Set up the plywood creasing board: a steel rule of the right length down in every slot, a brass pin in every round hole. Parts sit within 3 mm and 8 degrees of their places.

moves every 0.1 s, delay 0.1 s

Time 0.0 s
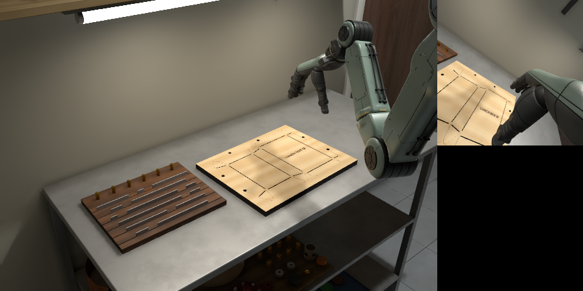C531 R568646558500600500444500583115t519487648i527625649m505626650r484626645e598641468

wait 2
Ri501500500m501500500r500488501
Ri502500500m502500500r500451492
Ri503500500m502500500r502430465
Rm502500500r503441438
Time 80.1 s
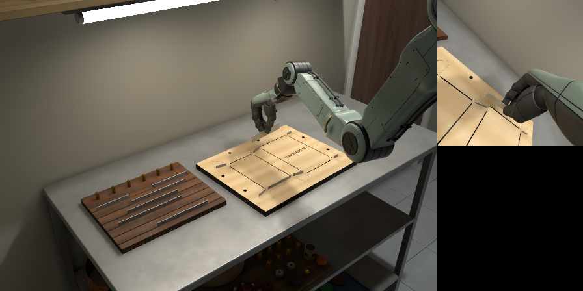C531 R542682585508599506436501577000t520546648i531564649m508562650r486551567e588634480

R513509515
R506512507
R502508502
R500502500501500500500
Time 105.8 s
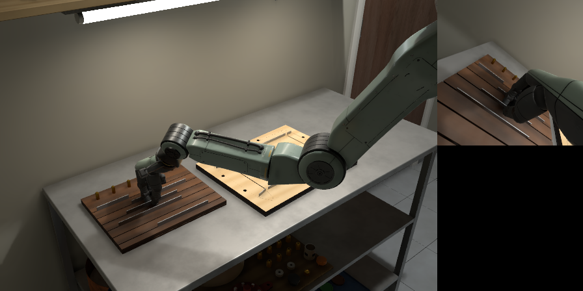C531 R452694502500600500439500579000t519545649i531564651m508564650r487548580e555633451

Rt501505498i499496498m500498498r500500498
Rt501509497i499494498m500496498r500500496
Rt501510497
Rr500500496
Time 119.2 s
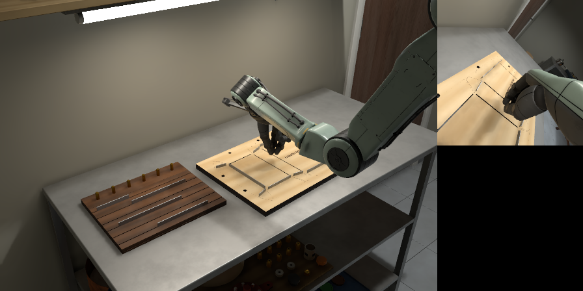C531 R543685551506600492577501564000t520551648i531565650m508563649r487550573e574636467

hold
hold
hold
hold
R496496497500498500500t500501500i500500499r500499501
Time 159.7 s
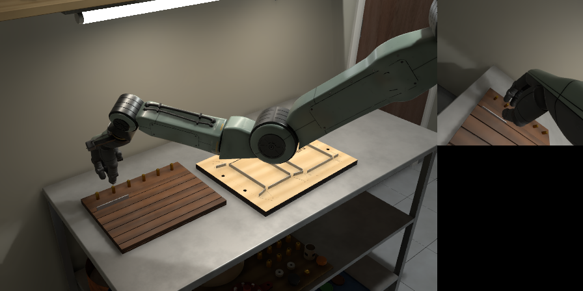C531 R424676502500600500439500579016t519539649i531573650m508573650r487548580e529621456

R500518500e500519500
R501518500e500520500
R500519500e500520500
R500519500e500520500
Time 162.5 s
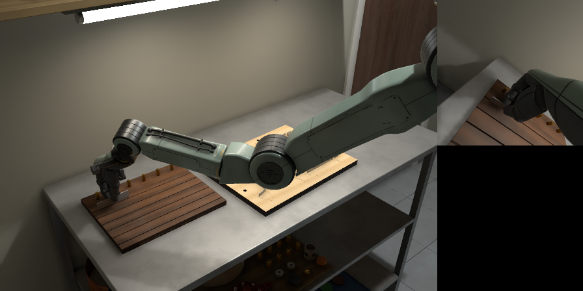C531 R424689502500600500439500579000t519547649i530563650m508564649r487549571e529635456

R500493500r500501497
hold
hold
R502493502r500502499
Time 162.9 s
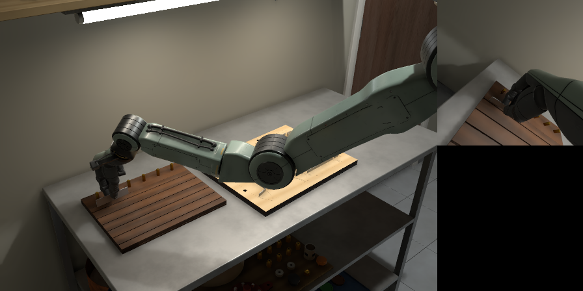C531 R424687502500600500439500579000t519547649i530563650m508564649r487550568e529635456

R506486505
R515485510500500499500
R524489516
R533494522501500498500
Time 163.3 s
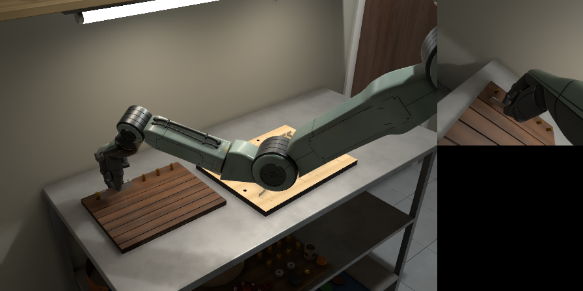C531 R430682506501600500439500579000t519547649i530563650m508564649r487552568e533639457

R540498527501499498500
R546501531501499498500
R550501534501500498500
R552501535501500497500
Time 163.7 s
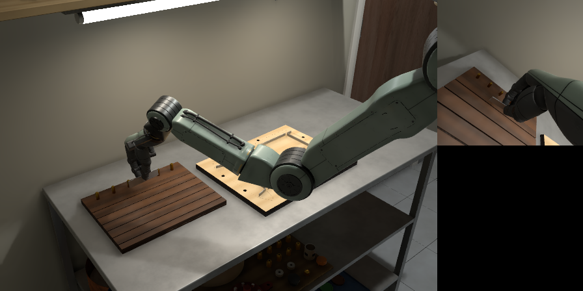C531 R450681518503600502438500579000t519547649i530563650m508564649r487552568e546649461

R552501535502499497500
R552500535502499497500
R552500535
R552501535501500498500
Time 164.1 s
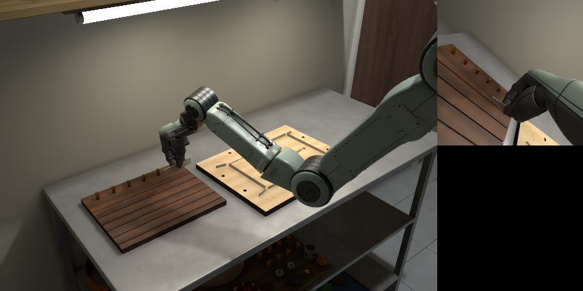C531 R474681533506600504437500578000t519547649i530563650m508564649r487552568e559656465

R552501535502500497500
R552500534502499497500
R551500533501499497500
R546500531501500498500
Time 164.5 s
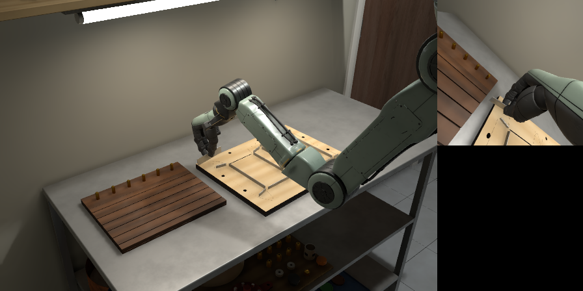C531 R497681548509599507436501577000t519547649i530563650m508564649r487552568e570659468

R541501528501500498500
R534503523502500498500
R527506518
R517510511
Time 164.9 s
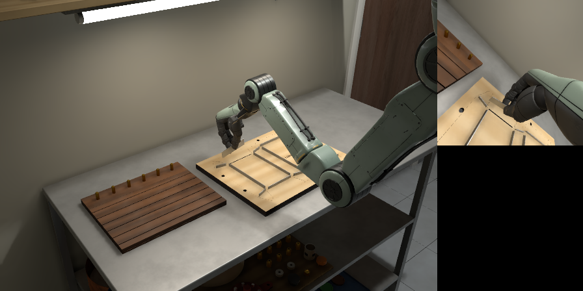C531 R513682558511599508436500577000t519547649i530563650m508564649r487552568e576661470

R508512505500500499500
R502509502
hold
hold
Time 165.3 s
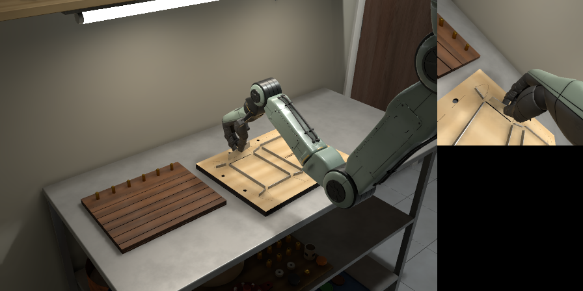C531 R515686560511599508436501577000t519547649i530563650m508564649r487552568e578661470

hold
hold
R501502500499500498500
R501504500497500497500
R501505500496501497500
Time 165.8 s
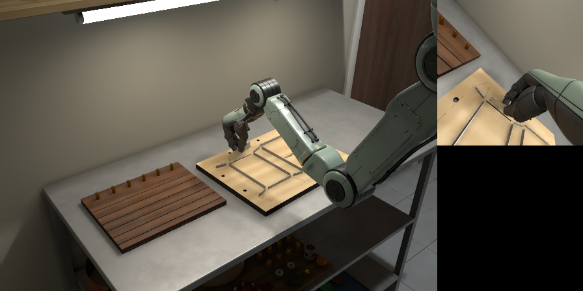C531 R516687560514599506436504577000t519547649i530563650m508564649r487552568e577661471

R501505500497501497500
R501505499
R500505500500501499500
R500503500500503500500
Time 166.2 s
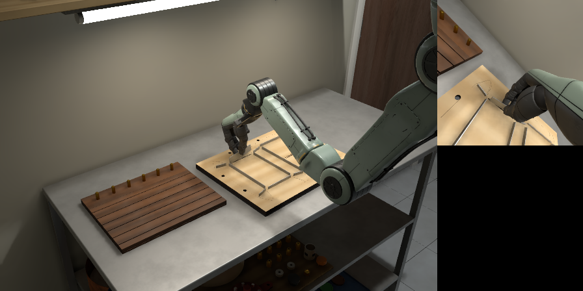C531 R516689559517599503438508578000t519547649i530563650m508564650r487552568e576660472

R500501501500505500500
R500501501500506500500
R499501501500506500500
R499500501500505500500
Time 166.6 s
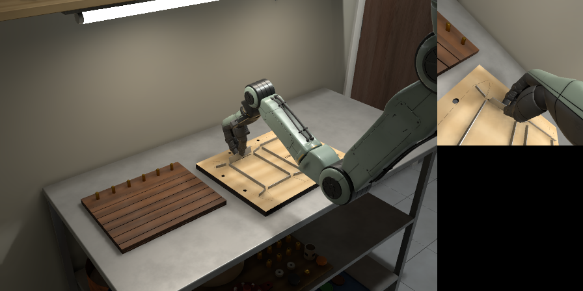C531 R516690560517599502444508583000t519547648i530562650m508565650r487552568e575660471

R500500500501504500500
R501501498502498501500
R501502497503491503500
R501503497502492506500
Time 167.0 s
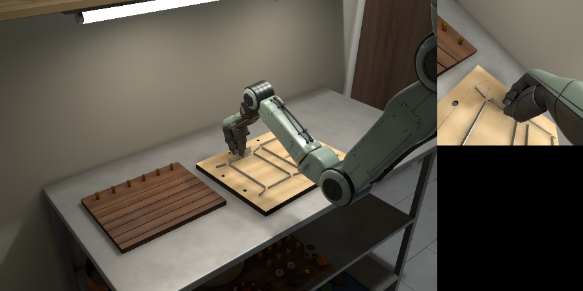C531 R516690559515599505441505581000t519547648i530562650m508564650r487552568e577661470

R502504497500497509500
R503505500496499510500
R504504503494500509500
R502502502496500506500
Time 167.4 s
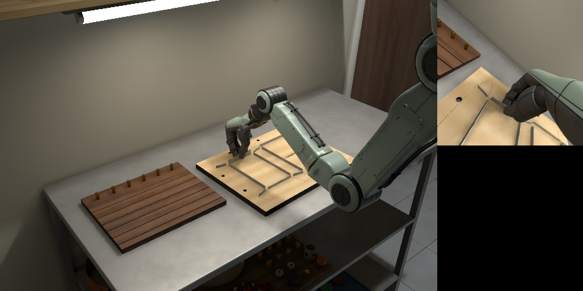C531 R517692559501600501439500579000t519547649i530563650m508564649r487552568e581663468

hold
hold
R500500500
Rt500508497i499495498m500497499
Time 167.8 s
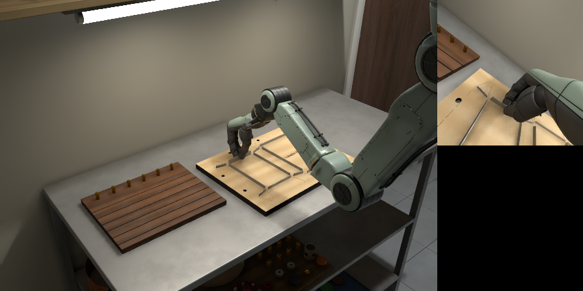C531 R517692559499600500439499579000t519547649i530563650m508564649r487552568e582663468

R501502500500500499500t500503499i500498499m500499499
R501504500t500499500i500501500m500501500
hold
Rt500499500i500501500m500501500
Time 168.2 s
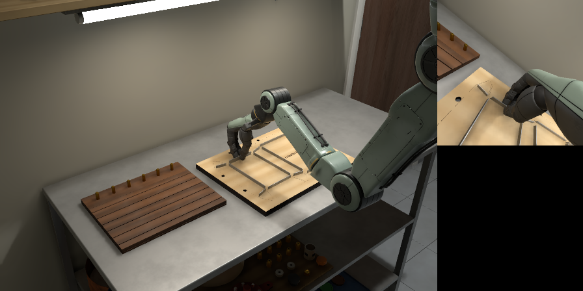C531 R517693559500600500439500579000t519546649i531564650m508565650r487552568e582663468

Rt500499500i500501500m500501500
Rt500496500i500503500m500503500
Rt500492500i500509500m500507500r500498503
Rt501490500i500509500r500497507
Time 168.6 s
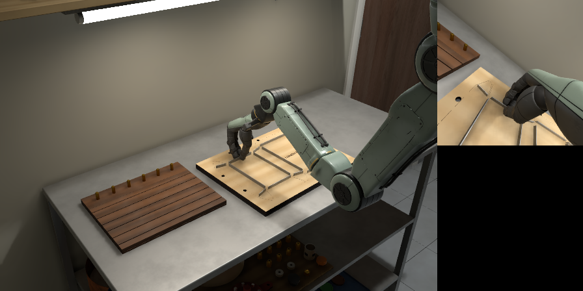C531 R517693559500600500439500579006t519543648i531568650m508569650r487552568e582663468

Rt501491500i500506500r500497508
Rt501494500i500501500m500502500r500499507
R500500500r500499505
R500495500t500500501r500500504
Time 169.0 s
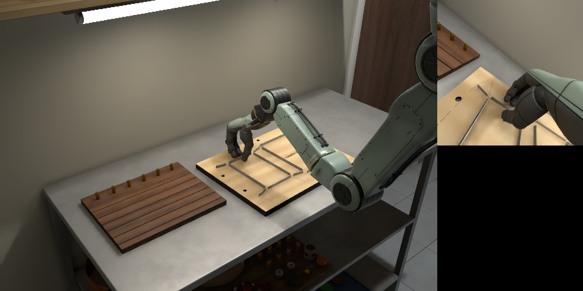C531 R517693559500600500439500579020t520535648i531574650m508573650r487549578e582663468

R500489500t500506499i500498499m500498499r500500501
R500483501t501511498i499496499m500496499r500500497
R500481501t500501500i500501500m500501500r500500501
R500483500m500501501
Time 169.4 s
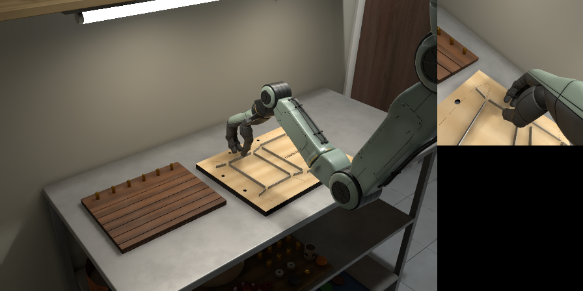C531 R517687559499600500439500579010t520542647i530571649m508571649r487548577e581662470

R500487500t499500500i501500500m501500500r500500501
R500493500t500507498i500496499m500496499r500500496
Rt500499500i500501500m500501500r499500500
Rt500498502i500502501r500500502
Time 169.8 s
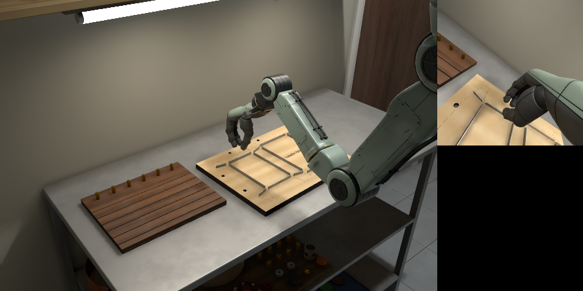C531 R517683559499600500439500579009t520543647i531571649m508570649r486548577e580661471

Rt500496502
hold
Rt500494501i500508502m500497497
Rt499480503i498522503m499484483
Rt500465502i493539501m499479462
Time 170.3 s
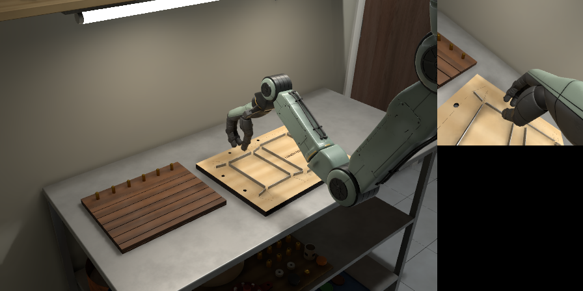C531 R517683559500600500439500579020t519536650i531578651m508571647r487548580e580661471

Rt501461499i494538498m499486452
Rt501468496i494528496m501497463
Rt500481496i494514496m501500480
Rm501500492
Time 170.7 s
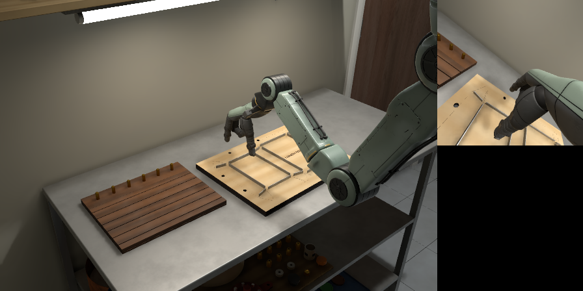C531 R517683559500600500439500579076t520492649i523622650m507553595r487548580e580661471

hold
R499500500t500502501i499498501
R495500499501500499500t500506501i500494501
R491500497t500509501i500491501
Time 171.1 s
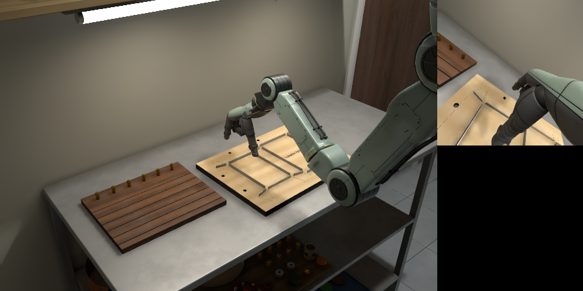C531 R517683559500600500439500579081t520488648i519623649m508553590r487548580e580661471

R487500496501500498500t500511501i500490501
R485500496502501497500i500490500
R481499494502501497500t500506500i500490500
R479500493503500497500t500503498i500490500
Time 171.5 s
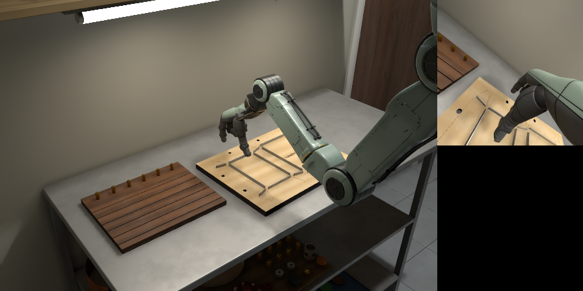C531 R511684558503600502440500580061t520501651i520610650m508553590r487548580e576660471

R475500492503500497500t500503498i500490500
R472500491503500496500t500506499i500489500
R468499491504500496500t500508500i500489500
R466500490504500496500t500510500i500489500
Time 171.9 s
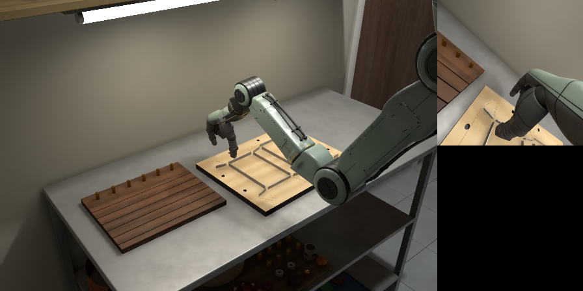C531 R499683555509599507440500580049t520506648i520596650m508553590r487548580e568658470

R464500488504500495500t500511500i500490500
R462501488504500495500t500511500i501490500
R463500489505501495500t500511500i500495500
R466500490504501495500t500511500i500496500
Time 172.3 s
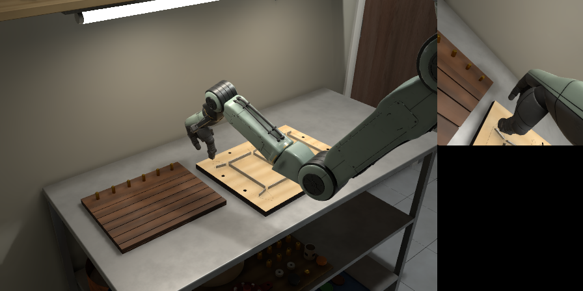C531 R483684550517598512440500580030t520519649i520584650m508552590r487548580e557653470

R469500490504500496500t500510500
R472500491504500497500t500500499i500496500m500500499r500500499
R476500492503500497500t500503499i501492498m500500497r500500497
R478500493502500497500t500501500i500499500m499500500r499500500
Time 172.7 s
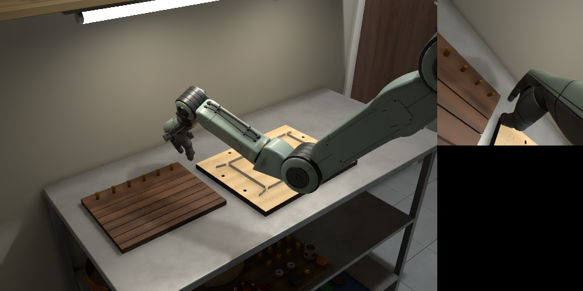C531 R470684547524596518441500581020t520528648i520580650m508552589r487548579e547647469

R482501494502500498500t500503501i500502501m500500501r500500501
R486503496502500498500t500498501
R491505497t500504499i500497499m500500499r500500499
R496506499t500502500i500500499m500500501r500500501
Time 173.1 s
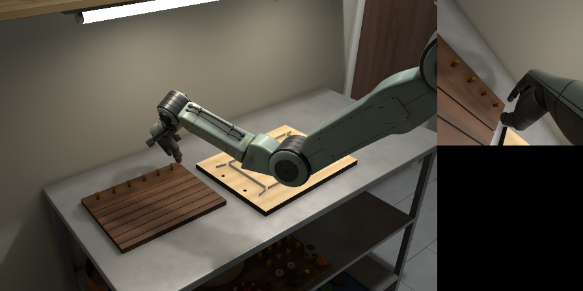C531 R463685545528594520441500581019t520529649i521581651m508552589r487548580e541642469

R499504500m500500501r500500501
Rm500500501r500500501
hold
R500500500
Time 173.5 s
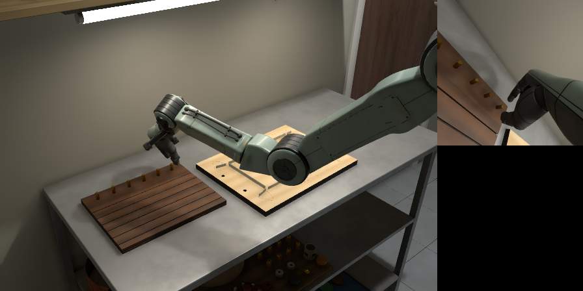C531 R462686545528594520441500581016t520531649i521580650m508552590r486548580e542643469

hold
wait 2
R500506500t500504500i500499501
R500512500t500505500i500497501
R499514500t500505500i500496500
